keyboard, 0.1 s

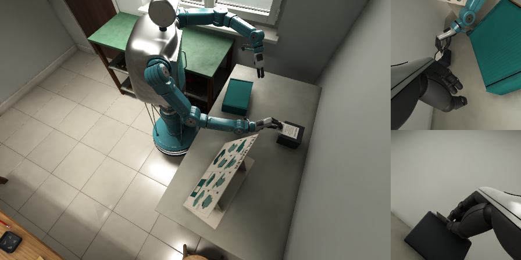R 418 945 567, 90 43 -10, 43 -90 -5, 0, tips 16 41 124, 23 52 126, 5 52 125. L 356 886 925, 25 97 -2, -6 3 100, 16, tips 15 -31 125, 21 -63 126, 4 -63 125. Base. Camera 1805, -5 86 51, 100 6 0

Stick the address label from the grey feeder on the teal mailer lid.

R> a1 r1
